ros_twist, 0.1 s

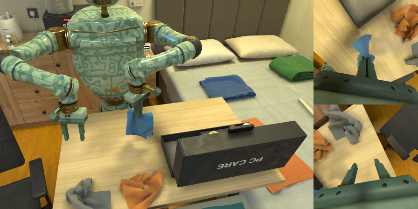R 579 -176 161, 17 -4 -98, -27 -96 0, 51. L 511 85 178, 1 -1 -100, 68 -73 1, 3. Base. Camera 1301 -11 811, -79 17 -59, 21 98 0

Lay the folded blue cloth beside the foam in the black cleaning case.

right_twist: {linear: {x: 0.000, y: 0.000, z: 0.000}, angular: {x: 0.00, y: 0.00, z: 0.00}}
right_gripper: {position: 0.051}
left_twist: {linear: {x: -0.045, y: 0.123, z: -0.021}, angular: {x: -0.01, y: -0.01, z: 0.64}}
left_gripper: {position: 0.000}
cmd_vel: {linear: {x: 0.000, y: 0.000}, angular: {z: 0.00}}
